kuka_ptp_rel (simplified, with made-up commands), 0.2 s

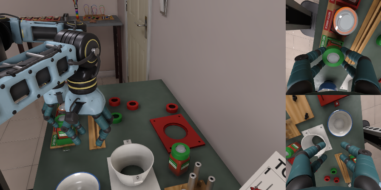R joints 121 74 -108 127 104 -94 -110, 373 -271 189, 0 1 -100, -95 31 0, 35, tips 19 -26 131, 19 25 131, -19 25 131, -19 -25 131. L joints 85 8 -90 116 -95 91 124, 279 -53 95, 0 0 -100, 96 28 0, 34, tips 19 24 130, 19 -25 131, -19 -26 130, -19 25 130. Torso joints 648. Base. Camera 396 -683 538, 22 83 -51, 97 -25 2

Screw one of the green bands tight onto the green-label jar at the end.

R: PTP_REL {A1 0.00, A2 -0.06, A3 0.01, A4 0.01, A5 0.01, A6 0.01, A7 0.07}
R: GRIP(35.6)
L: PTP_REL {A1 0.73, A2 -0.21, A3 -0.51, A4 -0.17, A5 0.45, A6 -0.35, A7 -21.08}
L: GRIP(19.0)
L: SET_thumb({thumb_x -0.2, thumb_y -2.4, thumb_z -0.3})
L: SET_index({index_x 0.0, index_y 1.1, index_z -1.1})
L: SET_middle({middle_x 0.0, middle_y 2.1, middle_z -1.0})
L: SET_ring({ring_x 0.0, ring_y -2.4, ring_z -0.2})
